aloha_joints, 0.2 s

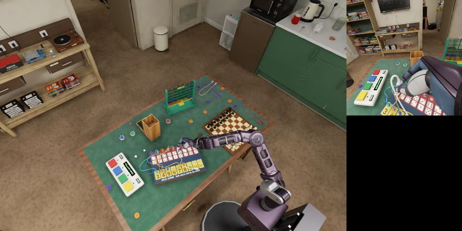R joints 130 13 -114 84 88 -38 113, 589 121 370, 16 72 -67, 97 -23 -1, 2, tips 13 29 106, 13 48 106, 5 38 54, -8 36 48, -18 35 44. Torso joints 545. Base. Camera 201 506 1472, 44 -39 -81, -66 -75 0
[2.261, 0.230, -1.983, 1.464, 1.542, -0.661, 1.975, 0.02, 0.013, 0.029, 0.106, 0.013, 0.048, 0.106, 0.005, 0.038, 0.054, -0.008, 0.036, 0.048, -0.018, 0.035, 0.044, 0.545, 0.000, 0.000, 0.000]

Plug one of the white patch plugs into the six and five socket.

[2.219, 0.186, -2.050, 1.555, 1.270, -0.677, 2.337, 0.00, 0.015, 0.040, 0.103, 0.015, 0.038, 0.103, 0.005, 0.038, 0.054, -0.008, 0.035, 0.048, -0.018, 0.034, 0.044, 0.545, 0.000, 0.000, -0.001]
